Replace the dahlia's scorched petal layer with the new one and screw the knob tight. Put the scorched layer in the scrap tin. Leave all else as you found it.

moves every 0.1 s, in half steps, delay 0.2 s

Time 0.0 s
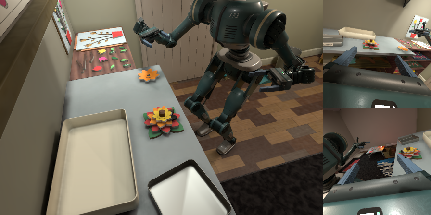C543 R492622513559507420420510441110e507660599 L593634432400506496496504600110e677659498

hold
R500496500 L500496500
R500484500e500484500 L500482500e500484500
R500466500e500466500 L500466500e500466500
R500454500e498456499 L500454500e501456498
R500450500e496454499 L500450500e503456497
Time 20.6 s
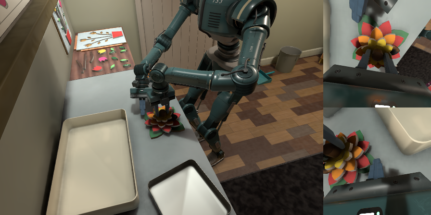C543 R468674425499572430400499500000e496634533 L493664416500600500595500530038e563604392

L498500499500610500500
L498500499500612500500
L500502500500612500500
L500502500500610500500
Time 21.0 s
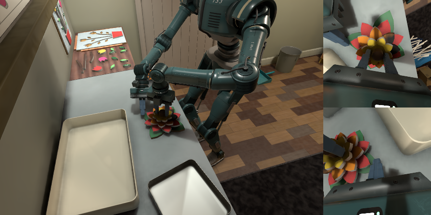C543 R468674425499572430400499500000e496634533 L493664416500600501586500449038e563602391

L498500499500610500500
L498500499500606500488
L498500499500574500500
L500500500500540500500
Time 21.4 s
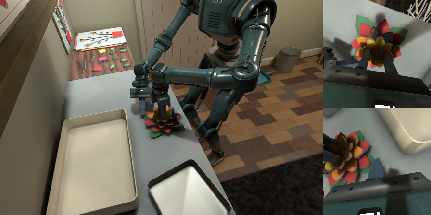C543 R468674425499572430400499500000e496634533 L493664416500600501520501402037e563600391

L500502500500516500500
hold
hold
hold
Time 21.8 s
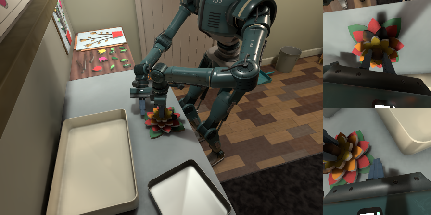C543 R468674425499572430400499500000e496634533 L493664417500600501493501400029e563599391

hold
hold
L501502498
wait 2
L501502498501456498500
L501502498501412498500
L500502500500396500500
L500502500501394498500
L500502500501394498500
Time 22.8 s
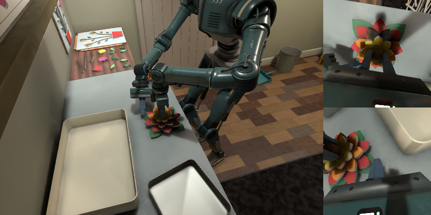C543 R468673425499572430400499500000e496634533 L493664416500600501525501403029e563600391

L500502500500394500500
L499502502500394500500
L499502502500394500500
L497504500500394500500
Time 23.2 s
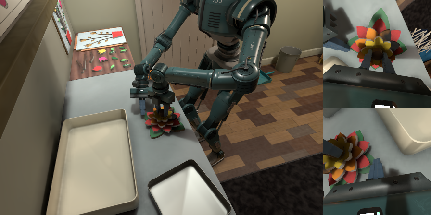C543 R468674425499572430400499500000e496634533 L493664416500600501587500450029e563602391

L497504500500394500500
L497504500500394500500
L497504500500394500500
L496504502500394500500e497506503
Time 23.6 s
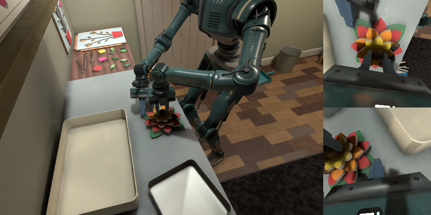C543 R468674425499572430400498500000e496634533 L493664416500600501596500528029e564604392

L496504502500394500500
L494504501500394500500
L494504501500394500500
L497504500500396500500
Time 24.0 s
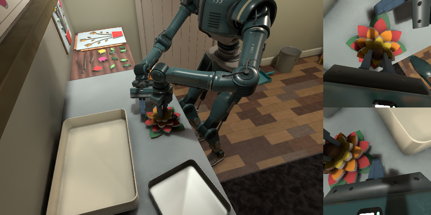C543 R467673425499572430400498500000e496634533 L493664416500600500547500588029e564606392

L497504500500396500500
L497504500501394498500
L497504500501394498500
L497504500500394500500
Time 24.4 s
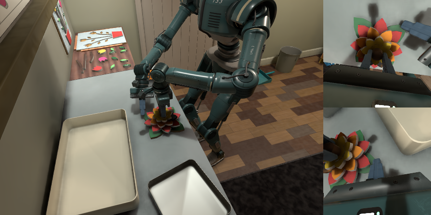C543 R467673425499572431400498500000e496634533 L493664416500600500470500595029e565608393

L498504499500394500500
L498504499500394500500
L498504499500394500500
L500504497500394500500
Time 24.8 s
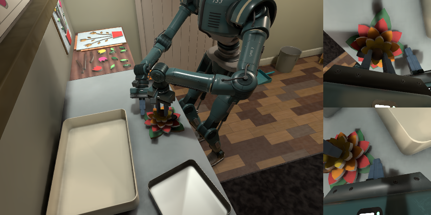C543 R467673425499572430400498500000e496634533 L493664417500600501411500545029e565612395

L500504497500394500500
L501504498501394498500
L501504498501400498509
L501504498500434497500
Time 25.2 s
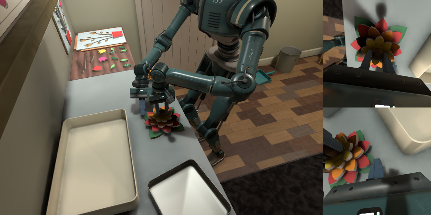C543 R468673425499572430400499500000e496634533 L493664417499600501405500467029e565615396

L498502499500472500500
L498500499500502500500
L500500500500524500500
L498500499500560500500
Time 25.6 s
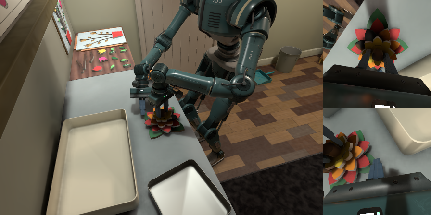C543 R468674425499572431400499500000e496634533 L493664416500600501433501426038e565618398

L498500499500592500500
L498500499500608500500
L500500500502610501500
L500500500502610501500
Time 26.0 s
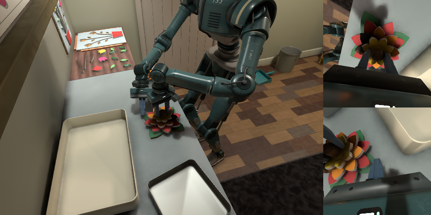C543 R468674425499572431400499500000e496634533 L493664416500600501409500459038e565616397

L498502499500612500500
L498500499500612500500
L500500500500610500500
L500500500500610500500
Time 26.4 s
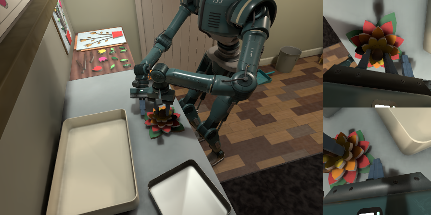C543 R468674425499572431400499500000e496634533 L493664416500600501409500541038e565612395

L498502499502612501500
L498502499502612501500
L500500500500610500500
L500500500500610500500
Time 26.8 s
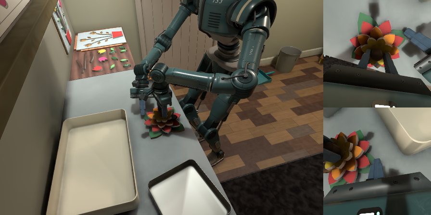C543 R468674425499572430400499500000e496634533 L493664416500600501469499595038e564609393

L498500499500610500500
L498502499500610500500
L498500499500612500500
L500500500500612500500
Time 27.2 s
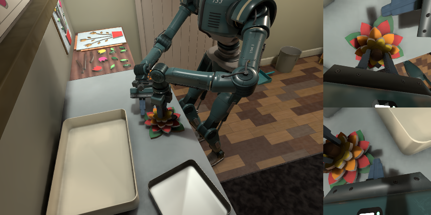C543 R468674425499572430400499500000e496634533 L493664416500600501541499591038e564606393

L500500500500610500500
L500502500501610498500
L498502499503612500500
L498500499502612501500
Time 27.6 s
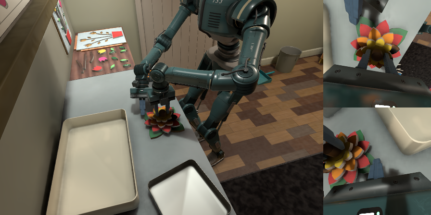C543 R468674425499572431400499500000e496634533 L493664416500600500598500521038e564603392

L500500500500610500500
L500502500500610500500
L498500499500612500500
L498500499500612500500
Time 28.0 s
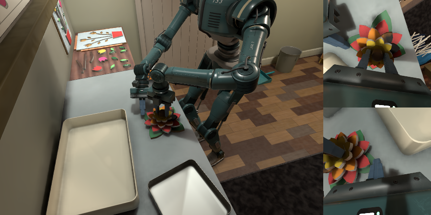C543 R468674425499572431400499500000e496634533 L493664416500600501581500441038e563601391

L500502500500604500488
L500502500500574500500
L498500499500540500500
L497500500500516500500
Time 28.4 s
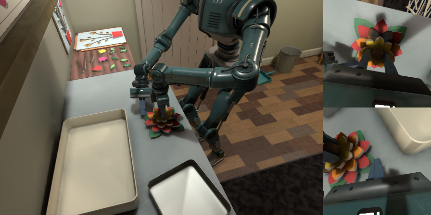C543 R468674425499572430400499500000e496634533 L493664417500600501512501401035e563599391

hold
hold
hold
hold
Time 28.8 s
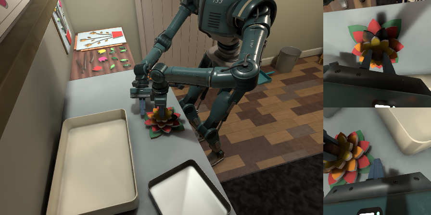C543 R468674425499572431400499500000e496634533 L493664416500600500494500400029e563599391

L499500502500456500500
L499500502500412500500
L498500499500396500500
L498500499500394500500
L498500499500394500500
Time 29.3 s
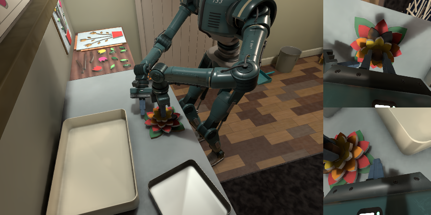C543 R468674425499572431400499500000e496634533 L493664417500600501535500406029e563600391

L498502499500394500500
L498502499499394502500
L500502500500394500500
L500500500500394500500
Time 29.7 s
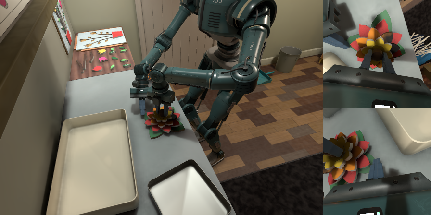C543 R467673425499572430400498500000e496634533 L493664416500600501592500460029e563602391

L500500500500394500500
L500500500500394500500
L500500500500394500500
L500500500500394500500
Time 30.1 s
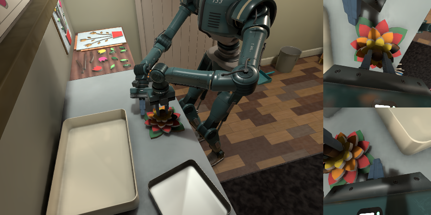C543 R468673425499572431400499500000e496634533 L493664416500600501593500538029e564604392

L498500499500394500500e502504501
L498500499500394500500
L498500499500394500500
L500500500501396498500
